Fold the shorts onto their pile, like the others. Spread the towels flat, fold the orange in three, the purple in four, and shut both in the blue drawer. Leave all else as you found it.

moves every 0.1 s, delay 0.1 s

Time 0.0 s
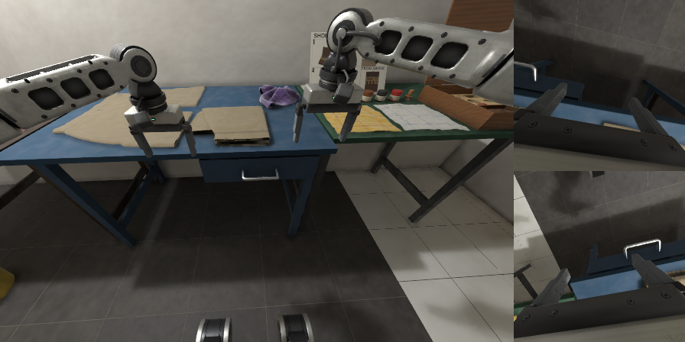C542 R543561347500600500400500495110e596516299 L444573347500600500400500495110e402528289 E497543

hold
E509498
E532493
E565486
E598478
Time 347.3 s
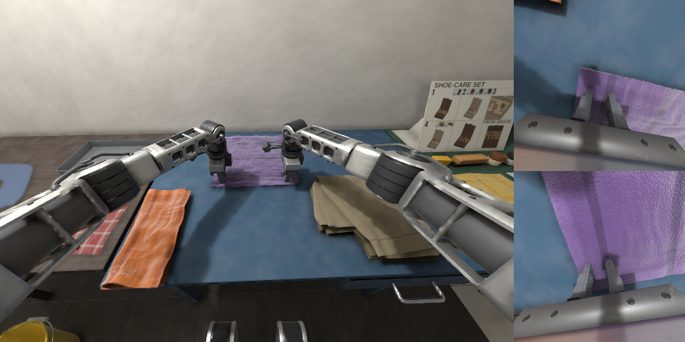C545 R532626366500600503497497600024e567557303 L470626364500600502497498600025e435560301 E500545

R500502497 L499502496
R500502493 L499502493
R500502488 L499502488
R500502484 L499502484
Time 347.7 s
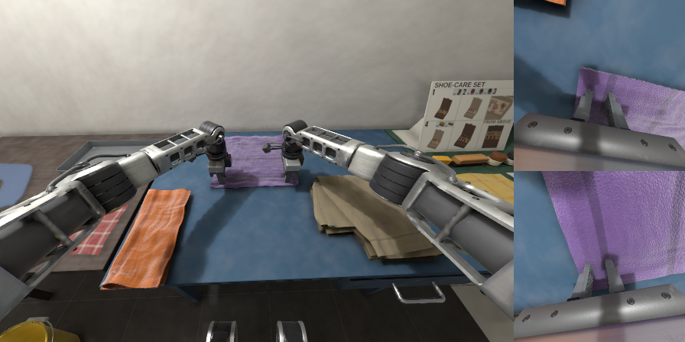C545 R532626364500600503497497600024e570557303 L469626362500600503497497600025e432561300 E500545

R500502481 L499502480499499500500
R500502479499500500500 L499502478
R500502478 L499502477
R499502477 L498502477
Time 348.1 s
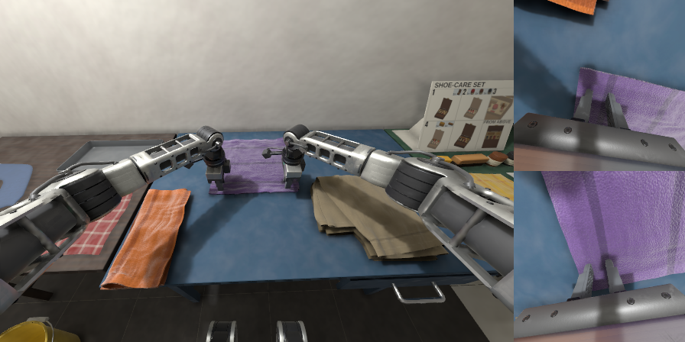C545 R531626357500600503497497600024e576558301 L469626355500600503497497600025e426563297 E500545

R499502477 L498502477
R499502477 L498502477
R500502477499500499500 L498502477
R500502477 L499502476
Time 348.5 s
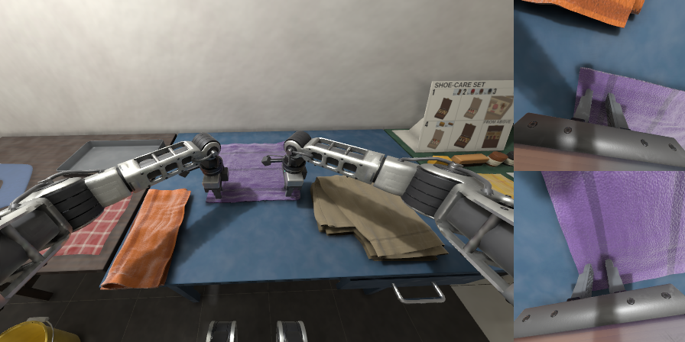C545 R531626348500600503497497600024e583560298 L469626346500600503497497600025e419565293 E500545

R499502477498499500500 L499502476
R500502477 L498502477498499500500
R500502477 L498502477
R500502478 L499502477
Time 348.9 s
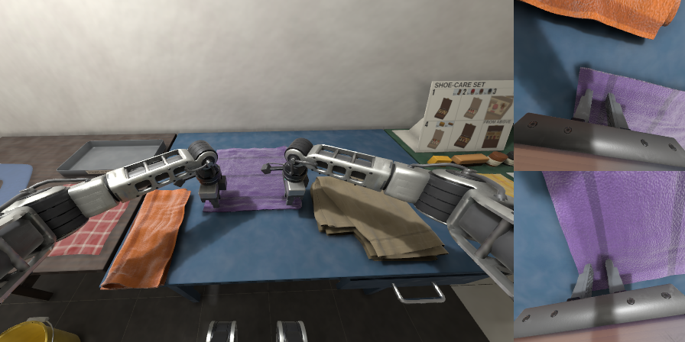C545 R530626338500600502496498600024e589561295 L468626335500600502496498600025e412566289 E500545

R499502477 L499502476
R499502477 L498502476
R499502477 L498502477
R500502477 L498502477
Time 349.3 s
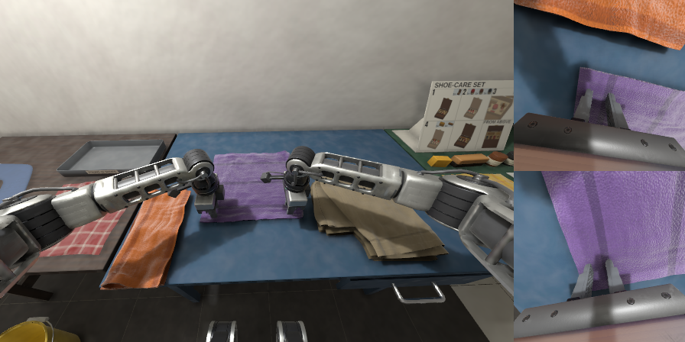C545 R530626329500600502496498600024e592562293 L468626326501600502496498600025e408567285 E500545

R500502477 L498502477
R500502477 L498502477
R500502479498500500500 L499502478498499501500
R500502482 L499502481
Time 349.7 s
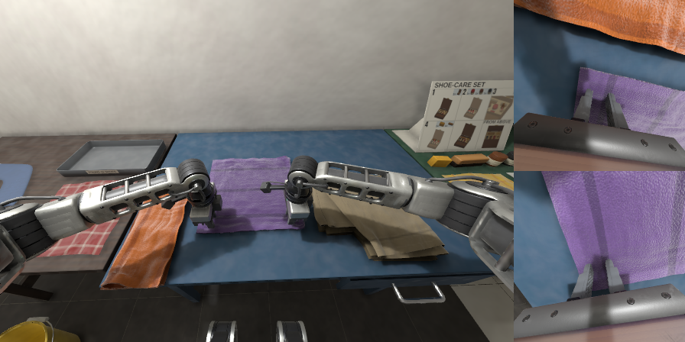C545 R529626320500600501496499600024e595563291 L467626317500600501495499600025e404568281 E500545

R500502486 L499502486499500500500
R500502489 L499502489
L499502493
hold
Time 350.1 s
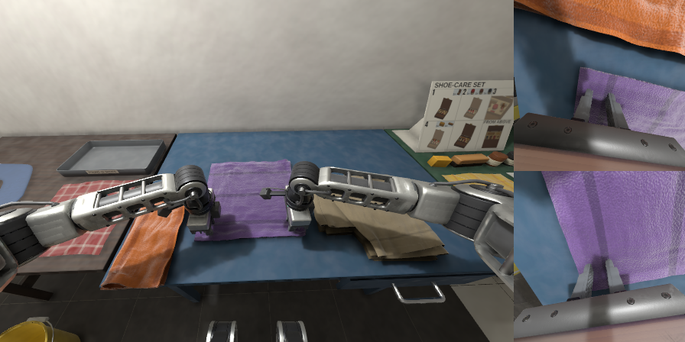C545 R529626316499600500495500600024e596563290 L467626313500600501495499600025e403568280 E500545

hold
R500498500 L499497500
R500493502500500499504 L499492502499500500504
R500487506 L499487507
R500484510500500500504 L499484511500500500503
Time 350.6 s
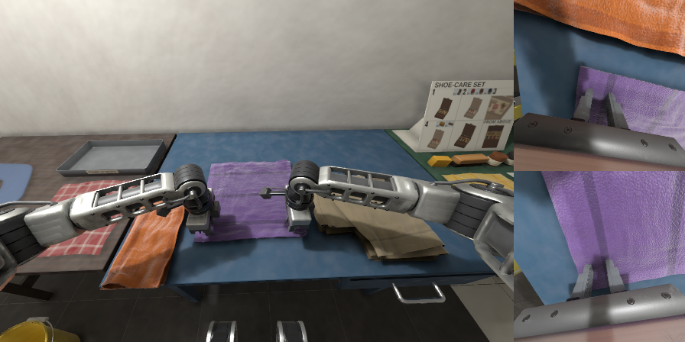C545 R529624317500600500495500600028e596562290 L467624313500600500495500600029e403567281 E500545

R500485516 L500485516e503490510
R500488521500500500504 L499488521500500500505
R500491526 L499491526
R501493529500500500504 L499493529500500500503
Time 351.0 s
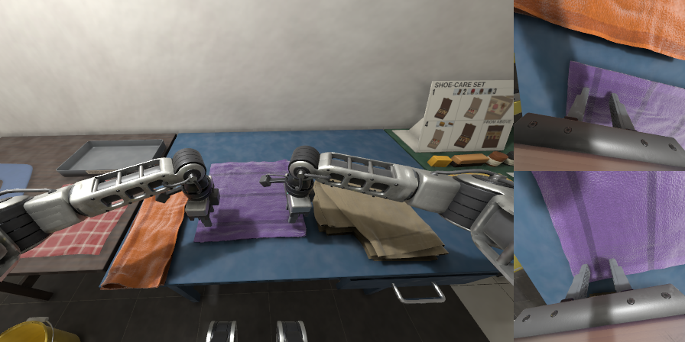C545 R529618324500600500495500600036e594559293 L466618321500600500495500600037e405564285 E500545

R501496530 L499496530
R501499530500500500503 L500499529500500500503
R500502530 L499503529
R500505531 L499505530
